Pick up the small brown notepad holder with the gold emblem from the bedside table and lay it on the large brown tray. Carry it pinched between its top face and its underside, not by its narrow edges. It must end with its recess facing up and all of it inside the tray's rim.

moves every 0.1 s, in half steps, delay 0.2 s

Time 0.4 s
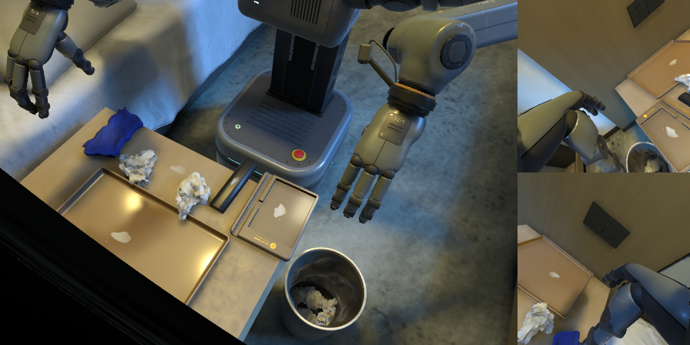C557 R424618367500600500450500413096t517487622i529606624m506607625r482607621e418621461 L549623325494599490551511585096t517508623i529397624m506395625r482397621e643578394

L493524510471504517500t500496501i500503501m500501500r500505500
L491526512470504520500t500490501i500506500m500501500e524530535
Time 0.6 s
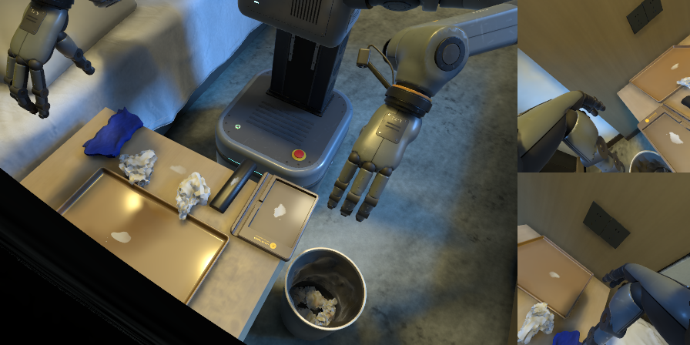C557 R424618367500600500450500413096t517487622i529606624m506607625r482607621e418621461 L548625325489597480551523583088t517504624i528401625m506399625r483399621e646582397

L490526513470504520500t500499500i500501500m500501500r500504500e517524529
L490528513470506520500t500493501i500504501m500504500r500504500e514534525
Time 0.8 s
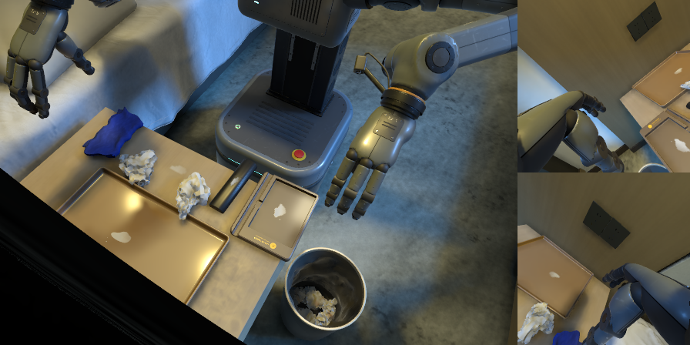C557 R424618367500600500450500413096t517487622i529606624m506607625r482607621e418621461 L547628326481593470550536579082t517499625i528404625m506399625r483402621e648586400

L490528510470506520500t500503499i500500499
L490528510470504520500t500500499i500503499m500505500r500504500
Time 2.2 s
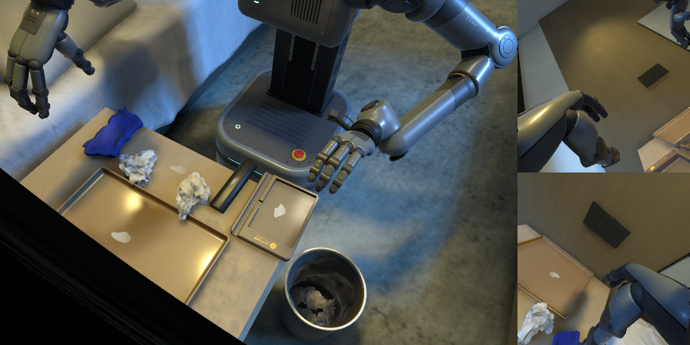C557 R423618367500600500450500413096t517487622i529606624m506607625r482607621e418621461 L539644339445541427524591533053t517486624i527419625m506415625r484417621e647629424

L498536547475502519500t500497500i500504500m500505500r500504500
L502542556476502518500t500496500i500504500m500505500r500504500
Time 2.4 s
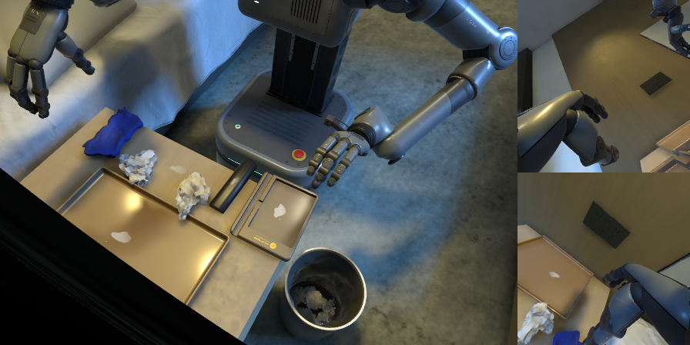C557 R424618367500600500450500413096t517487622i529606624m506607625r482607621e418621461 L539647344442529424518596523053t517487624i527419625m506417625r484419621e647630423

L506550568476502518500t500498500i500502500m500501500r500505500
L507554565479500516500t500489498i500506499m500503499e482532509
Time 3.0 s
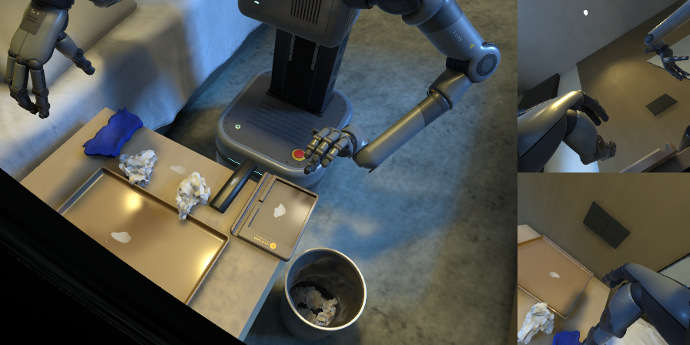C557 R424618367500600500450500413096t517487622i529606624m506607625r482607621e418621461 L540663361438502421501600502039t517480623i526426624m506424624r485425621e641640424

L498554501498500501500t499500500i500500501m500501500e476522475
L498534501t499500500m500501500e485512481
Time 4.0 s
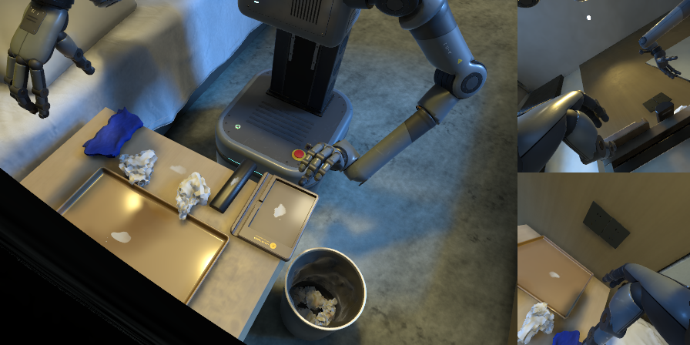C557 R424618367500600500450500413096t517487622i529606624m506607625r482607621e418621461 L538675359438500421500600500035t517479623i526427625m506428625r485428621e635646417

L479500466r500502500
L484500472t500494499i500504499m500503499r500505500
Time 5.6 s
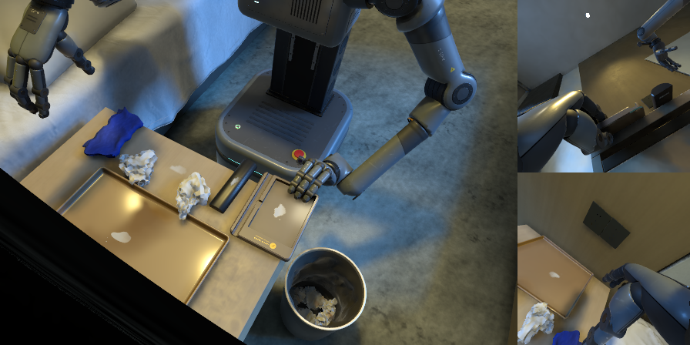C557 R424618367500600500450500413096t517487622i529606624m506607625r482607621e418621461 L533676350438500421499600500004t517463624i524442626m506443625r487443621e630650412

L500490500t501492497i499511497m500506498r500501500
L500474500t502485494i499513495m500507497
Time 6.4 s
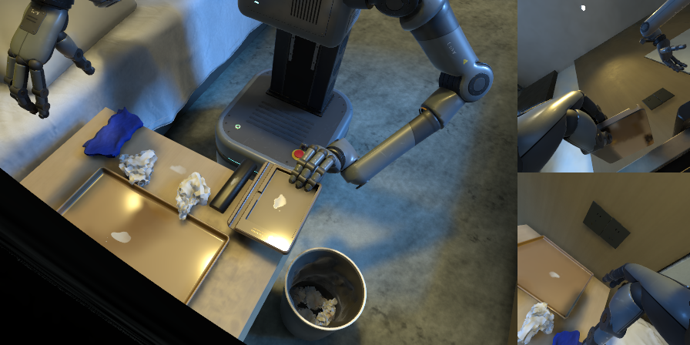C557 R424618367500600500450500413096t517487622i529606624m506607625r482607621e418621461 L530658348439509422506600507001t516463623i524446624m506446624r487444620e638641412

L443430478519500488500
L431442472518500491500
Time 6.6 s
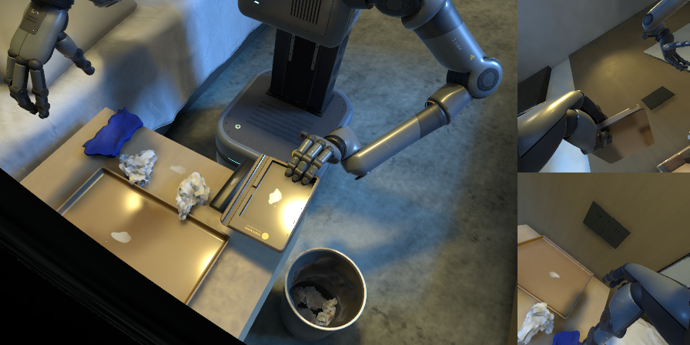C557 R424618367500600500450500413096t517487622i529606624m506607625r482607621e418621461 L524647345439520423512598516001t516463623i524446624m506446624r487444621e639639411

L420448468517500492500
L412454467517500492500
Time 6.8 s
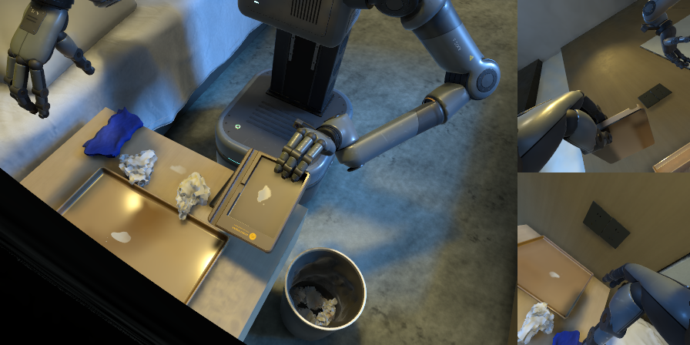C557 R424618367500600500450500413096t517487622i529606624m506607625r482607621e418621461 L516642342440527425516596523001t516463623i524446624m506446625r487444621e635643411

L409460466518502494500
L407468467518502494500
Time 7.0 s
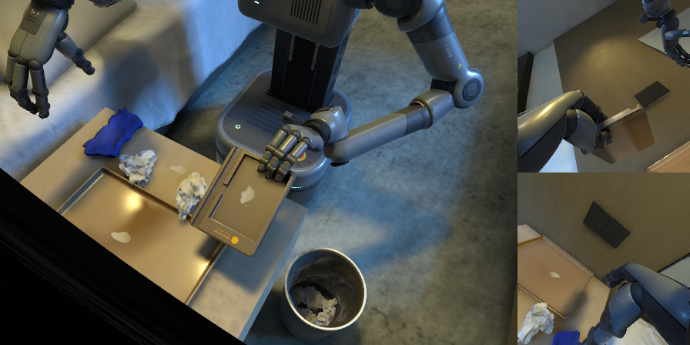C557 R424618367500600500450500413096t517487622i529606624m506607625r482607621e418621461 L509638340441532426518595527001t516463623i524446624m506446625r487444621e627652410

L405474467518500494500t504481493r500502499
L406486469518500494500e400522441
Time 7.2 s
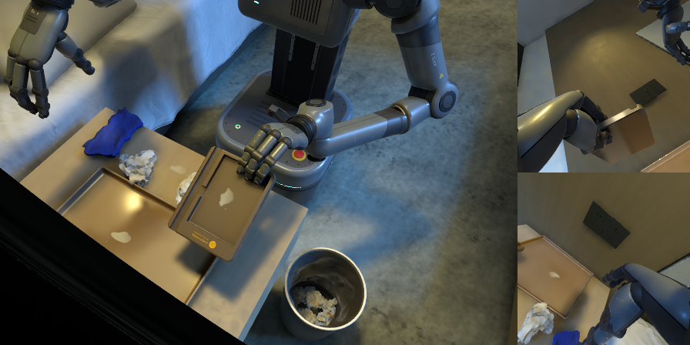C557 R424618367500600500450500413096t517487622i529606624m506607625r482607621e418621461 L497635336441540430521591535001t516463623i524446624m506446625r487444621e615659409

L409496469518500491500e414502430
L410506468518500491500e415494434
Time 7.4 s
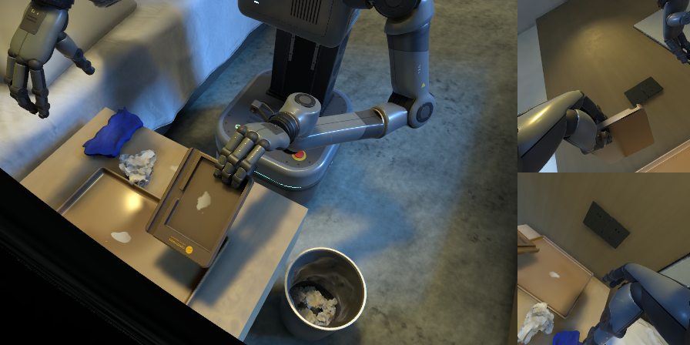C557 R423618367500600500450500413096t517487622i529606624m506607625r482607621e418621461 L487634333442547433524588541001t516463623i524446624m506446624r487444620e604662403

L407510467518500491500
L407516467518500491500
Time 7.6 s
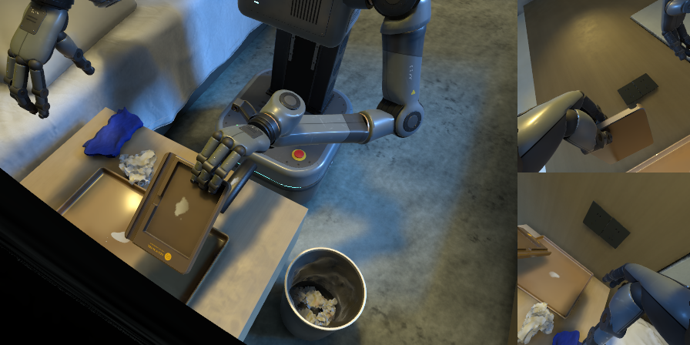C557 R424618367500600500450500413096t517487622i529606624m506607625r482607621e418621461 L480634330443552436526585545001t517463623i524446624m506446624r487444620e595661396

L410518468517500489500
L417518470516500491500
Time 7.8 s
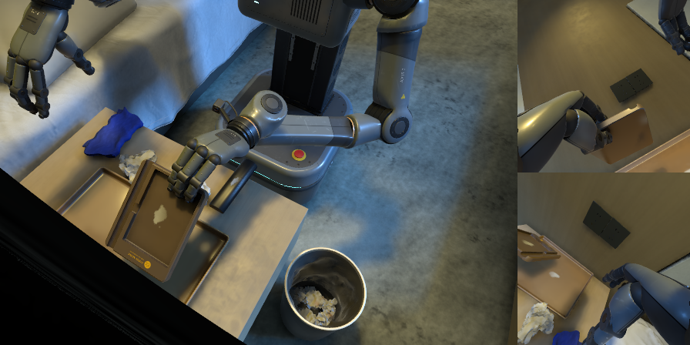C557 R423618367500600500450500413096t517487622i529606624m506607625r482607621e418621461 L468636326445559441530580552001t517463623i524446624m506446624r487444620e585660391

L424518473514498492500
L439520479512498493500e439478476
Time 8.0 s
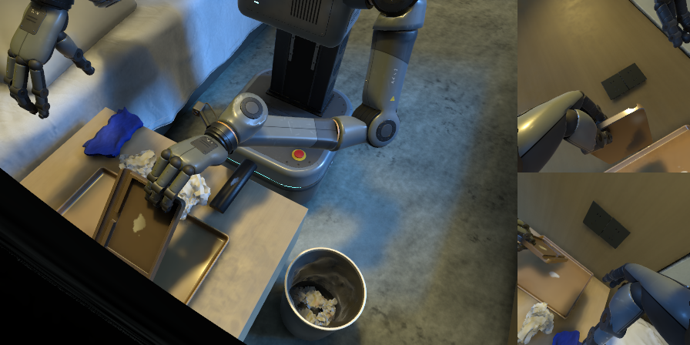C557 R423618367500600500450500413096t517487622i529606624m506607625r482607621e418621461 L459638323447564444533576556001t517463623i524446624m506446624r487445620e577658388

L452518484509500496500
L471510492505500496500
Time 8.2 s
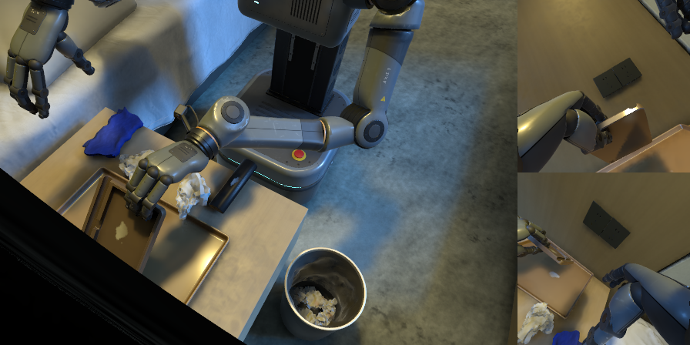C557 R423618367500600500450500413096t517487622i529606624m506607625r482607621e418621461 L454640322449567446534573559001t517463623i524446624m506446624r487445620e570656385

L489502498
hold
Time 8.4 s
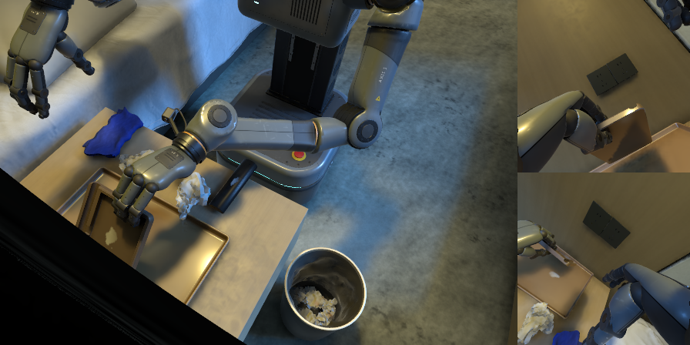C557 R423618367500600500450500413096t517487622i529606624m506607625r482607621e418621461 L451642320450569448535571561001t517463623i524446624m506446624r487445620e567654384

L502500499
hold
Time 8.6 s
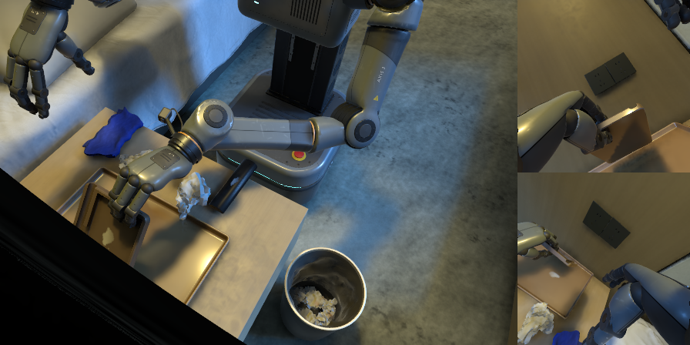C557 R423618367500600500450500413096t517487622i529606624m506607625r482607621e418621461 L451642321450569448535571561001t517463623i524446624m506446624r487445620e566654384

Lt504480493i499508498
L497504500501500502500
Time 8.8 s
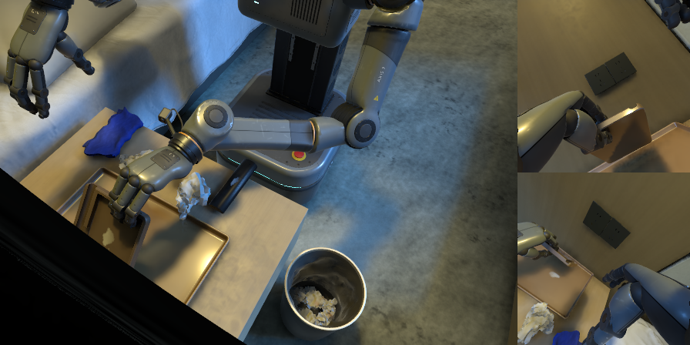C557 R423618367500600500450500413096t517487622i529606624m506607625r482607621e418621461 L451642320450569448535571561001t517463623i524446624m506446624r487445620e566654384

L495514496504498505500
L492522496502496506500
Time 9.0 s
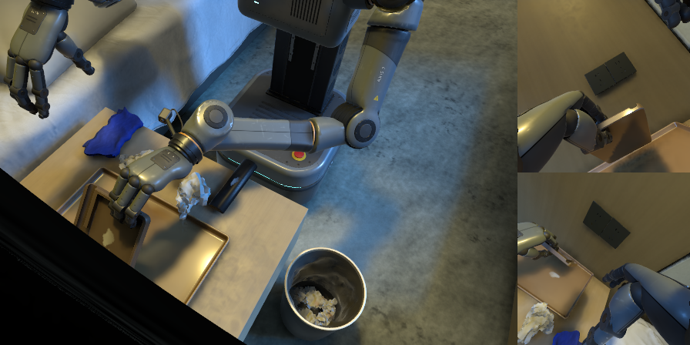C557 R424618367500600500450500413096t517487622i529606624m506607625r482607621e418621461 L451642320450569448535571561001t517463624i524445625m506446624r487445620e566654384

L496522501498498504500
L502520509t502488496i500506498m500503499
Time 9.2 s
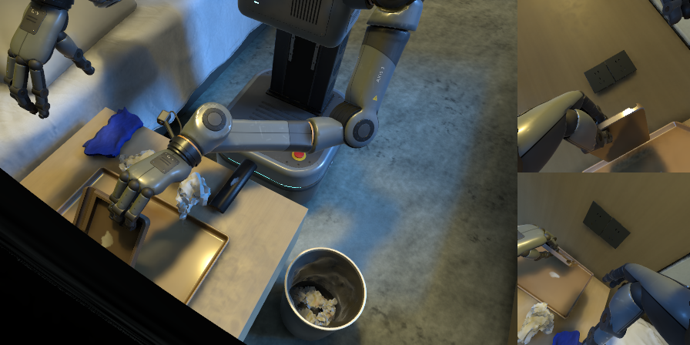C557 R423618367500600500450500413096t517487622i529606624m506607625r482607621e418621461 L450645320449569448533571563001t517463624i524445625m506446624r487445620e565655385

L509520516502504496500t500498500i500501500m500501500r500499500
L510520520506506491500t500501500i500499500m500499500
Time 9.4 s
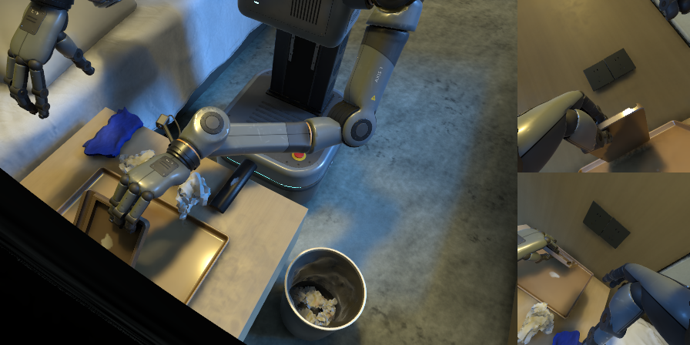C557 R423618367500600500450500413096t517487622i529606624m506607625r482607621e418621461 L450648321449569448533571562002t517464624i524445625m506446625r487445620e566656387

L510522520506506488500t500501500i500498500m500498500r500498500
L510530520504506489500t500501500i500497500m500497500r500497500
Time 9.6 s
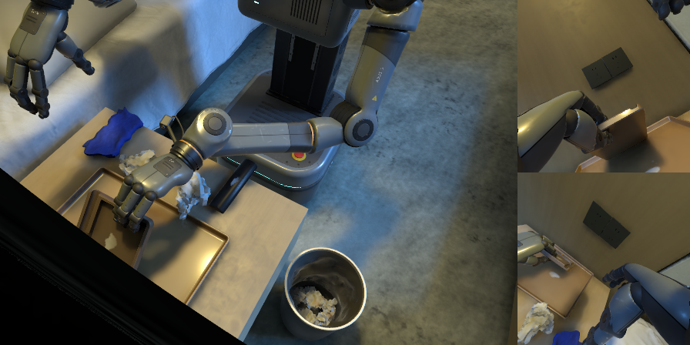C557 R424618367500600500450500413096t517487622i529606624m506607625r482607621e418621461 L451650323451572451537568563004t517465624i524445625m506445625r487444620e567657387

L511536522502506489500t500502499i500497500m500497500r500497500
L510538520503506488500t500504499i501494500m500495500r500495500
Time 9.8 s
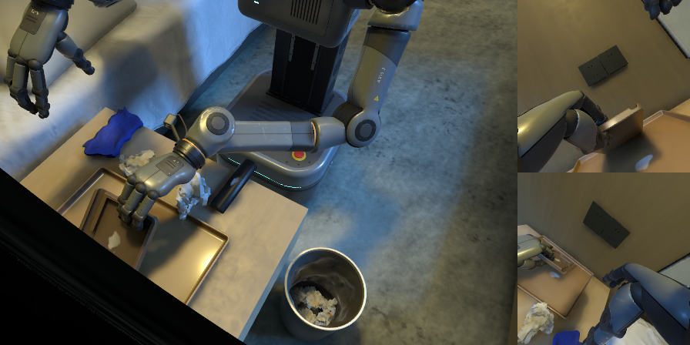C557 R423618367500600500450500413096t517487622i529606624m506607625r482607621e418621461 L452652325452574452540567563006t516466624i524443625m506444625r487443620e569657387

L507534515504504489500t501504499r500497501e513500498
L504534512504502492500m500497500
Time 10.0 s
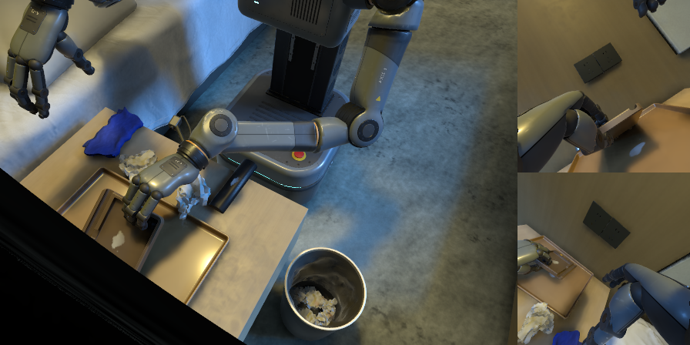C557 R423618367500600500450500413096t517487622i529606624m506607625r482607621e418621461 L453658327455577455545564562012t516469624i525440625m506441625r486440620e571658388

L503532508504502492500t501504500i500497500m500496500r500497501
L501530504504502492500t500505500i500496500m500495500r500496500
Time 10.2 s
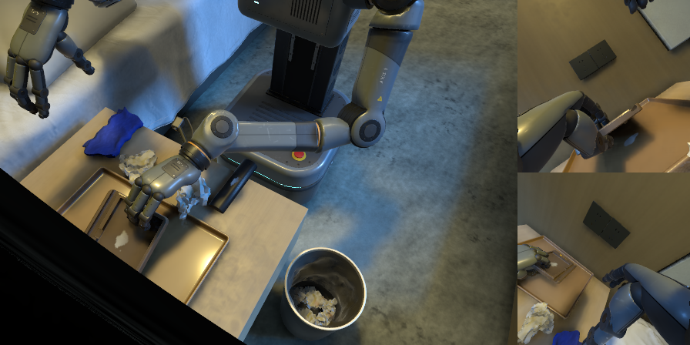C557 R423618367500600500450500413096t517487622i529606624m506607625r482607621e418621461 L454661329457579456548561563016t517471623i525438625m506439625r486439621e572658388

L500524503502502493500
L500520503502502493500t500504500i500497500m500496500r500496500
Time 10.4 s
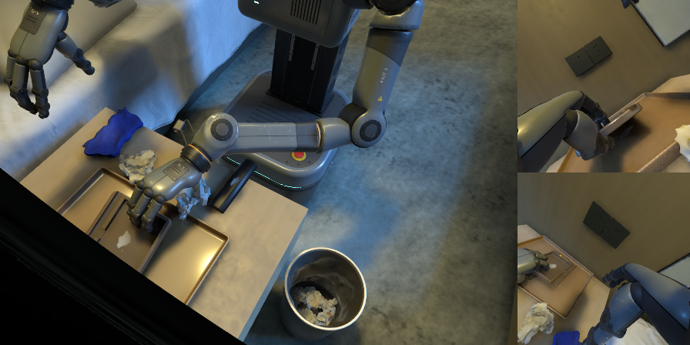C557 R423618367500600500450500413096t517487622i529606624m506607625r482607621e418621461 L454665329459580457550559563023t517474623i525435625m506436625r486436621e572658388

L498516501
L499508498500500497500
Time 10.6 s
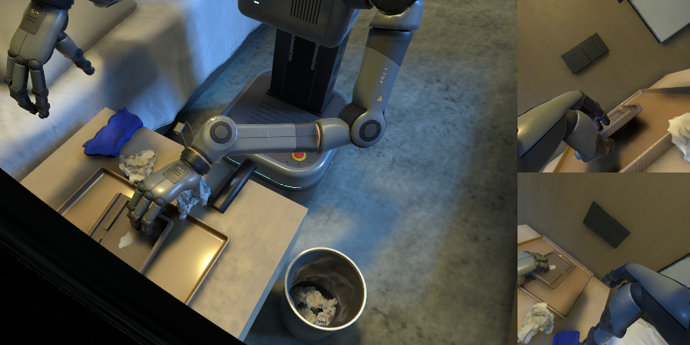C557 R423618367500600500450500413096t517487622i529606624m506607625r482607621e418621461 L454667329461582458552558563027t517477623i525434625m506434625r486434621e572658388

L500504500r500499500
L500500500t500499500
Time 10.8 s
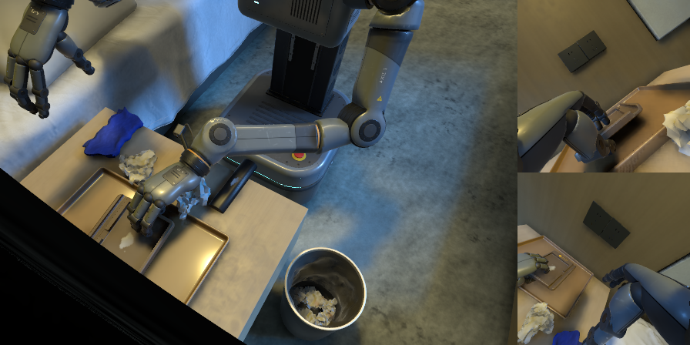C557 R423618367500600500450500413096t517487622i529606624m506607625r482607621e418621461 L454668329461582458552557563028t517478623i525433625m506433625r486433621e572658388

hold
Lt499498500
L501500502
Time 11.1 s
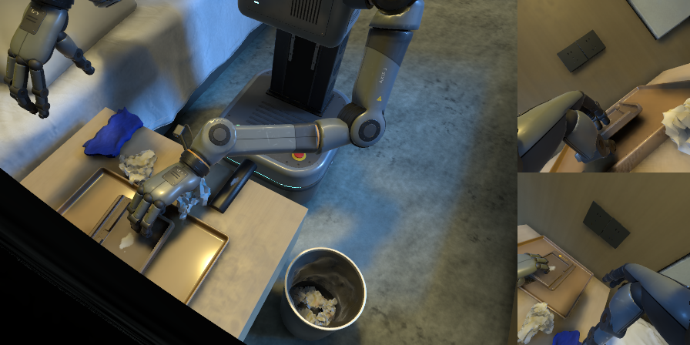C557 R423618367500600500450500413096t517487622i529606624m506607625r482607621e418621461 L454668329461582458552557563028t517477624i525433625m506433625r486432621e572658388

L504498505
L504498509t500498500
L506498511
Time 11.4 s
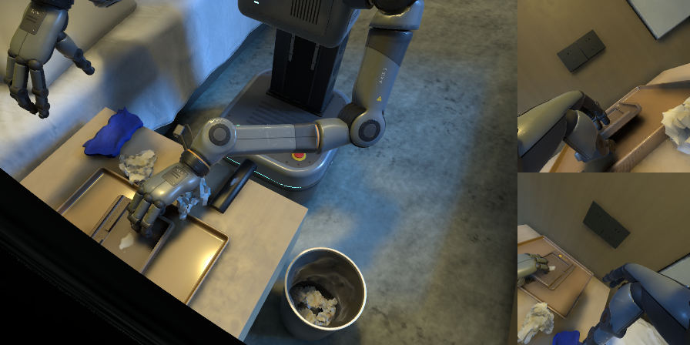C557 R423618367500600500450500413096t517487622i529606624m506607625r482607621e418621461 L454668329461582458552557563027t516476623i525433625m506433625r486432621e572658388

L506500511
L506500511t500498500
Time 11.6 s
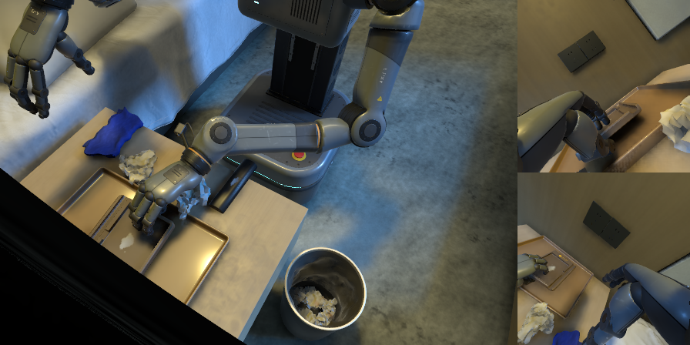C557 R423618367500600500450500413096t517487622i529606624m506607625r482607621e418621461 L455668331461582458552557563026t516476624i525433625m506433625r486432621e573659389

L506498511
L508494511
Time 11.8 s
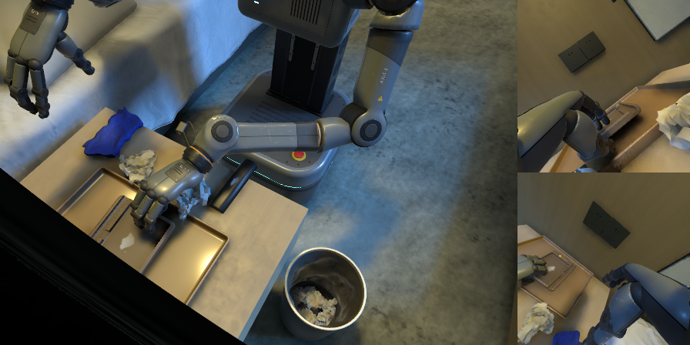C557 R423618367500600500450500413096t517487622i529606624m506607625r482607621e418621461 L455668332461582458552557563026t516475624i525433625m506433625r486432621e573659389

L507490510t501501500i500497500m500498500r500498500
L504480509
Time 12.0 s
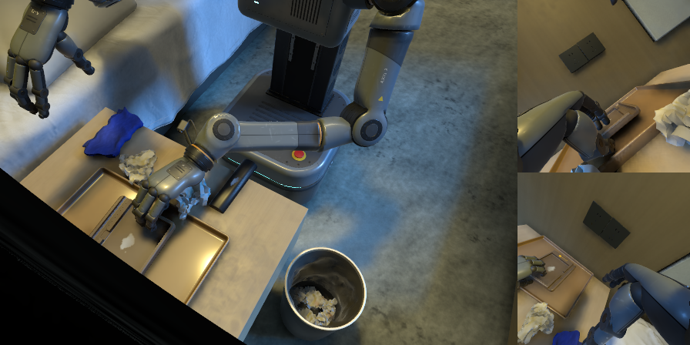C557 R423618367500600500450500413096t517487622i529606624m506607625r482607621e418621461 L456667333461582458552557563025t516475624i525433625m506433625r486432621e574659390

L503468508t500503500i500496500m500496500r500497500e502494489
L509456508t500504500i500496500m500496500r500496500e505492486
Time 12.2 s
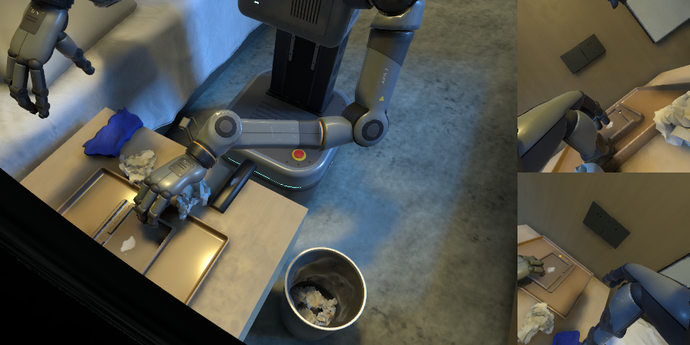C557 R423618367500600500450500413096t517487622i529606624m506607625r482607621e418621461 L457664334461582458552557563028t517476624i526431625m506431625r485431621e575659390

L517446512e509492488
L527436519t500506500i501495500m500495500r499494500e514494492
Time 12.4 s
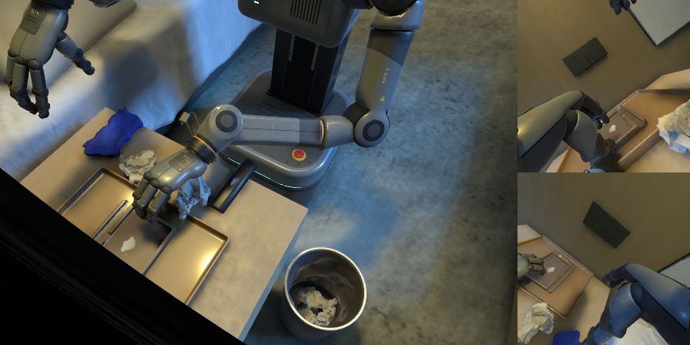C557 R423618367500600500450500413096t517487622i529606624m506607625r482607621e418621461 L457661335461582458552557563032t517477624i526429625m506429625r485429621e575659388

L535428523t500503500i500498499m500498500r500497500e517496492
L542426526t500507500i501493500m500493500r499493500e518496491
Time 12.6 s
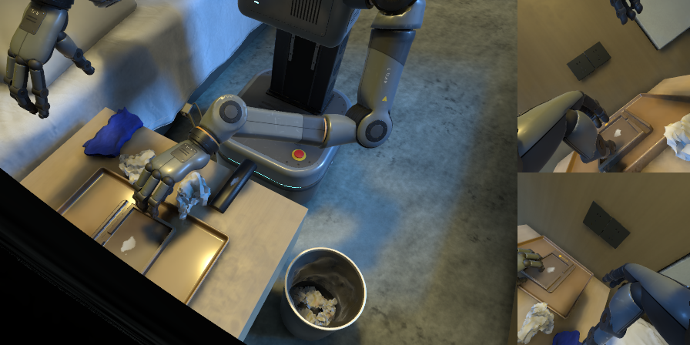C557 R423618367500600500450500413096t517487622i529606624m506607625r482607621e418621461 L460654337461582458552557563036t517480624i526427625m506427625r485427621e577658387

L541430524t500502500i500498500m500498500r500498500e516496491
L537440522t500507500i501493500m500493500r499494500e510496493
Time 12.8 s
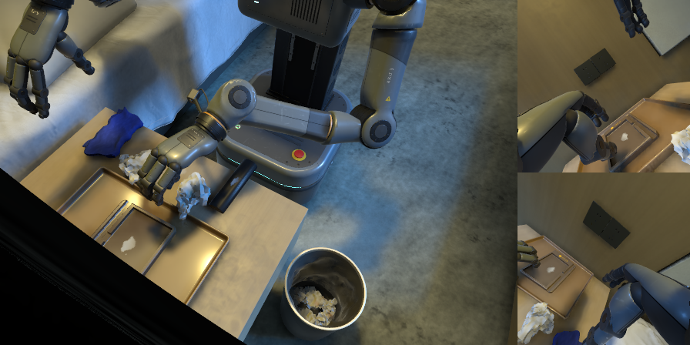C557 R424618367500600500450500413096t517487622i529606624m506607625r482607621e418621461 L465646339461582458552557563041t517482624i526425625m506424625r485424621e579658386

L528456517e506496495
L513478508t500504500e503496498
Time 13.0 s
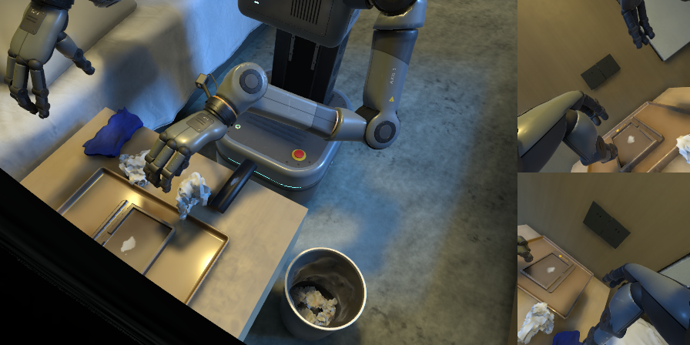C557 R424618367500600500450500413096t517487622i529606624m506607625r482607621e418621461 L469640342461582458552557563047t517485624i526422625m506422625r485421621e580657386

Li500499500e499498498
hold
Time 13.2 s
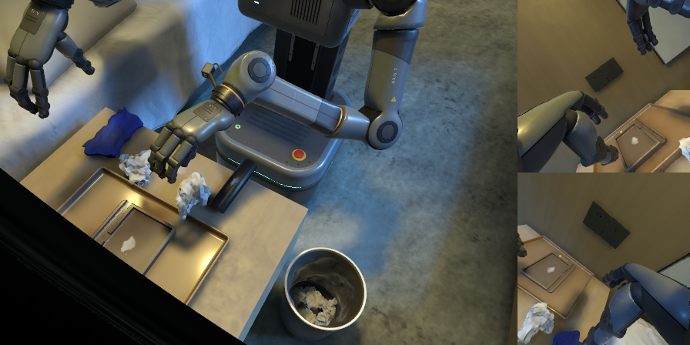C557 R424618367500600500450500413096t517487622i529606624m506607625r482607621e418621461 L470637343461582458552557563054t517488624i527418625m506418625r484418621e581657385

hold
hold
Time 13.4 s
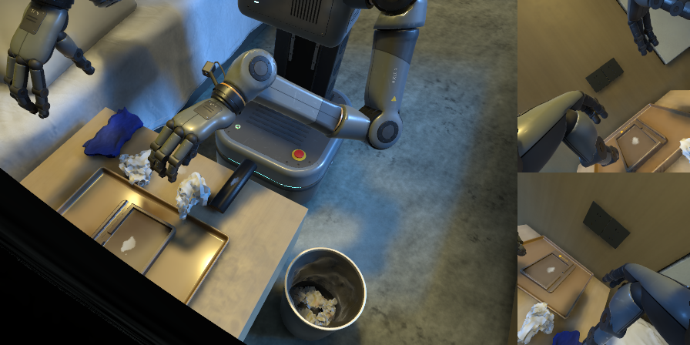C557 R424618367500600500450500413096t517487622i529606624m506607625r482607621e418621461 L470637343461582458552557563055t517489624i527418625m506418625r484418621e581657385

hold
hold
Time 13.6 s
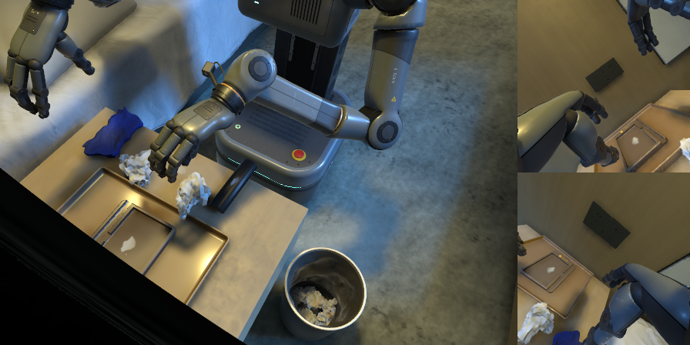C557 R424618367500600500450500413096t517487622i529606624m506607625r482607621e418621461 L470637343461582458552557563055t517489624i527418625m506418625r484418621e581657385

hold
hold
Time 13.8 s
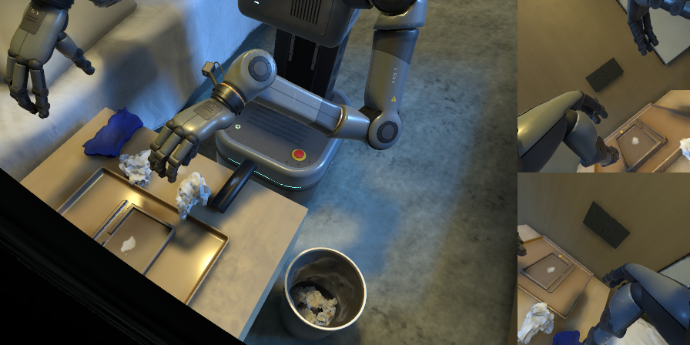C557 R423618367500600500450500413096t517487622i529606624m506607625r482607621e418621461 L470637343461582458552557563055t517489624i527418625m506418625r484418621e581657385

hold
hold
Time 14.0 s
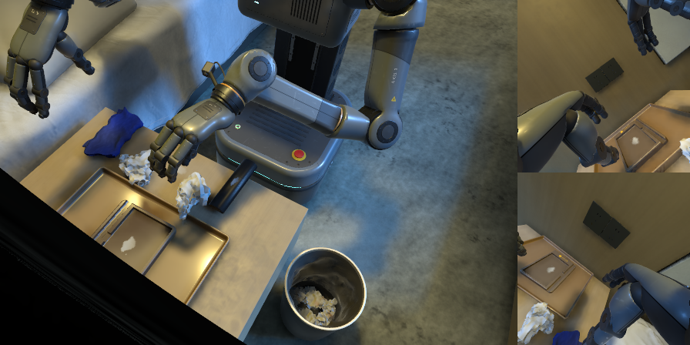C557 R423618367500600500450500413096t517487622i529606624m506607625r482607621e418621461 L470637343461582458552557563055t517489624i527418625m506418625r484418621e581657385

hold
hold
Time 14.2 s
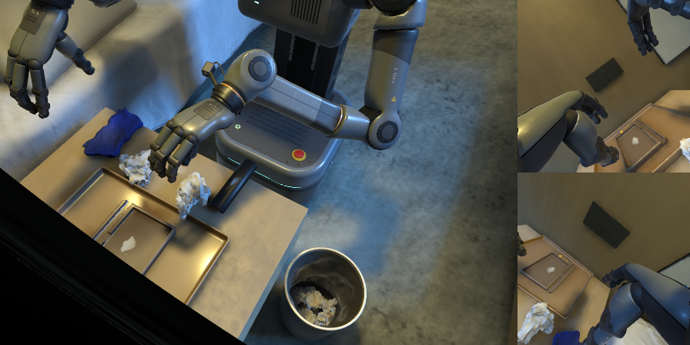C557 R423618367500600500450500413096t517487622i529606624m506607625r482607621e418621461 L470637343461582458552557563055t517489624i527418625m506418625r484418621e581657385

done
